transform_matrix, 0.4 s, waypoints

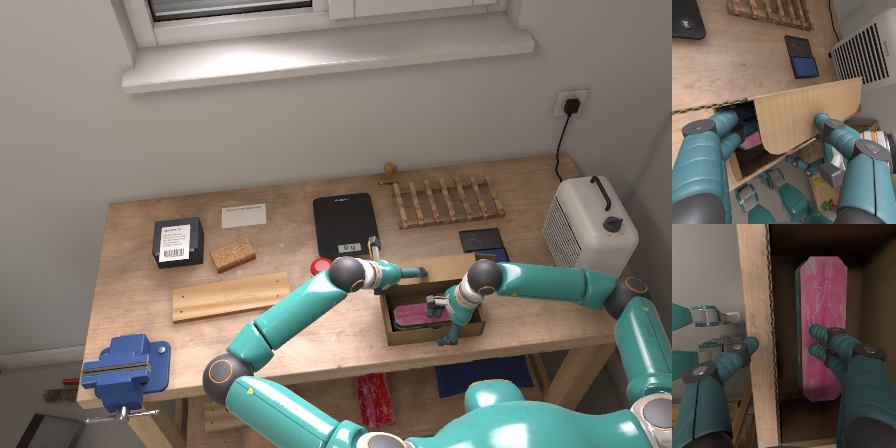R 419 30 928, 9 31 -95, 100 0 9, 55, tips 0 -37 146, 12 35 147, -12 36 146. L 490 100 1052, 38 -61 -69, -33 -79 52, 60, tips 0 42 145, 12 -34 146, -12 -34 146. Base. Camera -277 306 2194, 64 -4 -77, -12 -99 -4
right matrix: -0.027 0.996 0.090 0.419 0.952 -0.002 0.307 0.030 0.306 0.094 -0.947 0.928; gripper: 0.055; thumb: 0.000 -0.037 0.146; index: 0.012 0.035 0.147; middle: -0.012 0.036 0.146
left matrix: 0.864 -0.326 0.383 0.490 -0.028 -0.791 -0.612 0.100 0.503 0.518 -0.692 1.052; gripper: 0.060; thumb: 0.000 0.042 0.145; index: 0.012 -0.034 0.146; middle: -0.012 -0.034 0.146
base: 0.000 0.000 0.000

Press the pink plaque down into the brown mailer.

right matrix: -0.018 0.998 0.066 0.419 0.953 -0.003 0.304 0.029 0.304 0.068 -0.950 0.920; gripper: 0.057; middle: -0.012 0.039 0.148
left matrix: 0.865 -0.293 0.408 0.495 -0.034 -0.845 -0.533 0.103 0.501 0.447 -0.741 1.040; gripper: 0.061; thumb: 0.000 0.039 0.145; index: 0.012 -0.040 0.146; middle: -0.012 -0.040 0.146
